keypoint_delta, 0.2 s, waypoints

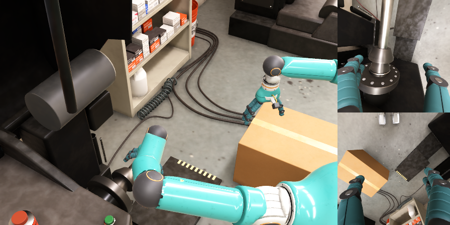R 332 984 1014, 0 100 0, -97 0 -22, 126, tips 0 -75 146, 12 74 147, -12 74 147. L -127 1113 884, -26 95 20, 86 32 -39, 126, tips 0 75 145, 12 -74 147, -12 -74 147. Camera 1925, -2 69 73, 100 3 0

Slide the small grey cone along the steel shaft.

R500500500 L473508490482503496494487508
